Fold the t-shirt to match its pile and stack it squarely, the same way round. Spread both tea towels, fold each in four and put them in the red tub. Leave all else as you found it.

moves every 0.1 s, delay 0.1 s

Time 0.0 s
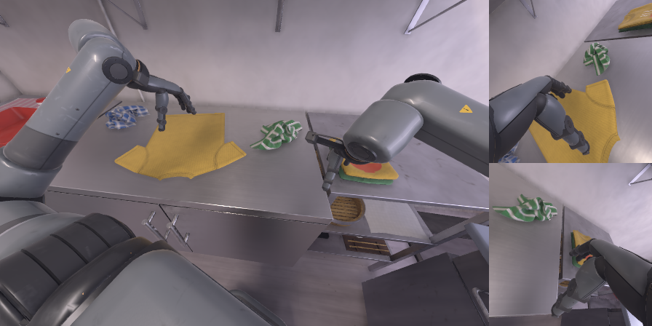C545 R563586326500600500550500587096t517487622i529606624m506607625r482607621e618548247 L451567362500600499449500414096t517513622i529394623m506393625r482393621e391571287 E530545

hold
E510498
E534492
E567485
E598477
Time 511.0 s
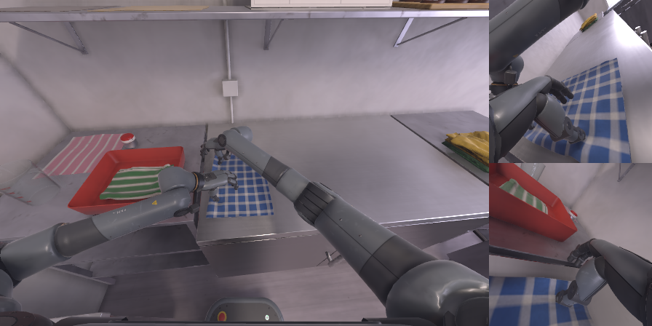C546 R464634387478597511413476543067t517505623i527588625m506589625r484589621e547590301 L486633339520597515421525443067t517495624i527412625m506412624r484411621e387586263 E500546

R500493501 L500493501t500499500m500501500r500504500
R500490500t500498500m500499500r500499500 L500489500t500501500i500499500r500501500
R501489499r500497500 L500489499r500501500
R501490499t500504500i500497500m500498500r500498500 L500490500t500493500i500504500m500502500r500503500
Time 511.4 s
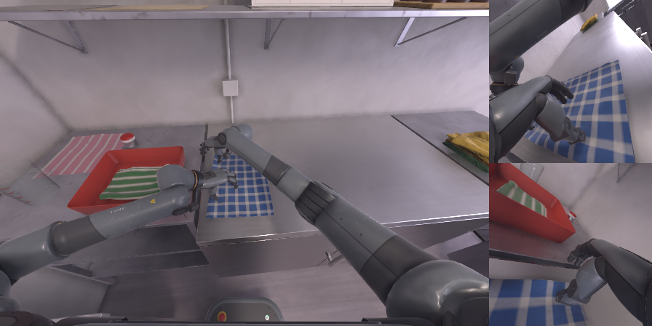C546 R464631387478597511413476543066t517506624i527588625m506589625r484589621e548590301 L486631339520597515421525443068t517496624i527412625m506412624r484414621e386585262 E500546

R501491500500501500500t500500499i500498500m500499500 L501491500499499500500t500498500i500502500m500501500r500500501
R501492500500503500500t500501499i500498500m500498500r500499500 L500493500499498501500t500497500i500503500m500502500r500501500
R508493499499506499500m500499500e513503500 L499495500499497501500t500498500m500502500
R516493497499508498500t500507500i500496500m500497500r500498500e523503500 L499496499499496501500t500502500i500499500m500501500
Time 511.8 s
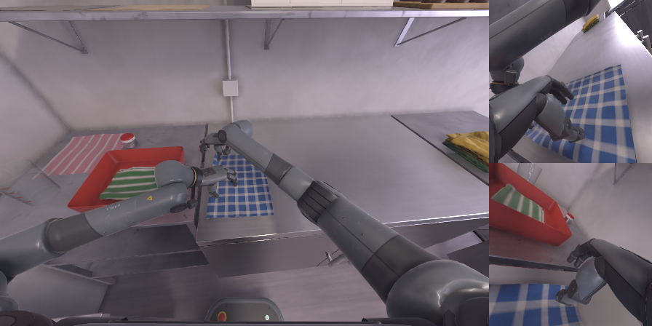C546 R465627387478597511414476544064t517506624i527586625m506587625r484587621e550590301 L486627339519597514422524442063t517493624i527414625m506413624r484414621e386583263 E500546

R526494494498509498500t500503500i500498500m500498500e530506497 L498497497499495501500t500501500i500499500r500501500
R533494492498509498500t500506500i500498500m500498500r500497500 L497496496499494501500t500493500i500504500m500502500r500502500
R540495490498509498500t499500500r500499500 L496497495499494502500t500498500i500502500
R544495488498510498500t500503500i500498500m500499500r500497500 L495497494499494502500t500497500i500503500m500503500r500503500
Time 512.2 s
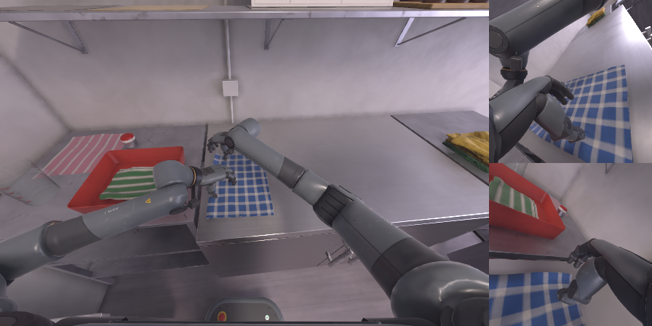C546 R475624385483598512420479556058t517510624i527584625m506584625r484584621e561593300 L484625338517598514426522436061t517493624i527414625m506415625r484415621e386584262 E500546

R546495486498510498500t499500500i500500499r500499500 L495498494499494501500t500499500m500501500
R546496485498510498500t500502500i500499500m500499500r500497500 L494498494499494501500t501491499i500505499m500503499r500503500
R541497483498511498500t500509500i500495500m500497500 L495498494499494502500t500499500i500502500m500503500
R535498481498511497500t500501500i500497500m500497500 L495499494498493502500t500497500i500502500m500502500
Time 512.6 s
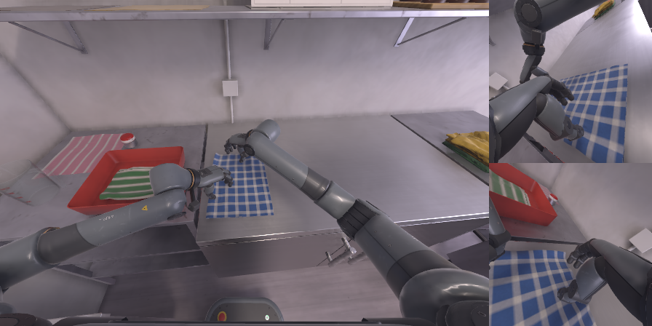C546 R495622379487598512429483568055t517512624i527583624m506584625r484582621e577599292 L482624335514598514432520429054t517488624i527418625m506417624r484418621e385585259 E500546

R528499478497511497500t500506500i500496500 L496500494497491502500t500501500
R522501474496511498500t500497500i500501500 L497501494497488502500
R518503468496512498500i500501500m500499500 L498502494496486502500e505509501
R517503463496512498500 L498502494496486502500
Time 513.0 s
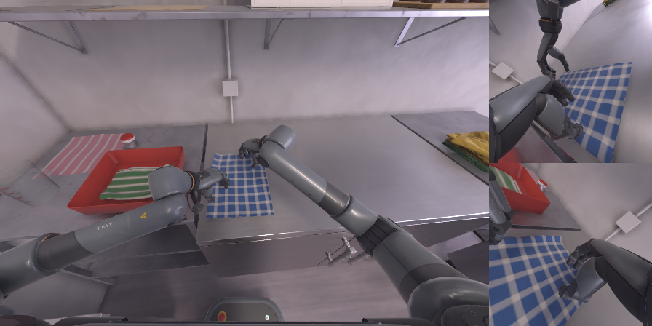C546 R508622369492599510441487580047t517517624i526579625m506581625r484581621e586603284 L480624333509599512442515420050t517486624i527420625m506420624r484420621e386588257 E500546

R516504459496512498500 L498502494496486502500
R515505458496512498500 L497503494496486502500
R513506459496511498500 L498503495496487502500
R511506462497510498500 L499503496496488502500
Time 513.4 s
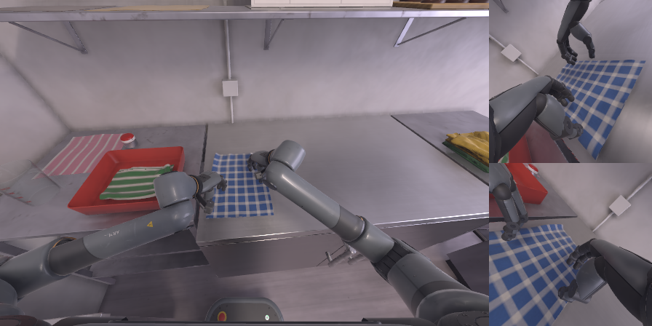C546 R515624352496600506457493590050t517514624i527580625m506580625r484581621e592609272 L479625330505600507461508408050t517486624i527420625m506420624r484420621e389592258 E500546

R509506467497510498500 L499504496497488502500
R507506473496510498500 L499504497497488502500
R504506479496509498500 L500504498497490502500
R501506484498506498500 L500504498498493501500
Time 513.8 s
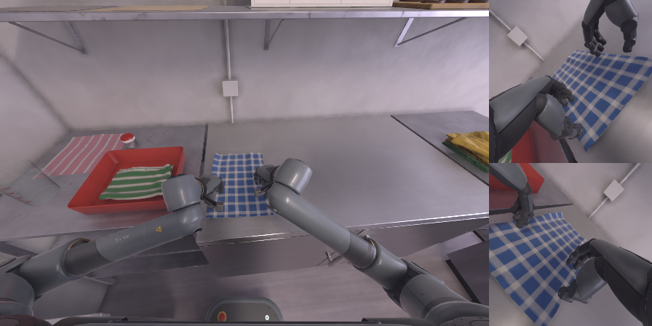C546 R520626337498600502471498596050t517514624i527580625m506580625r484581621e594613262 L478627328501600502478502402050t517486624i527420625m506420624r484420621e393597260 E500546

R500506488498504499500 L500504498498495501500
R500506490 L500505498
R500505492499502500500 L501504499499499500500
R499505493 L501504500500498500500
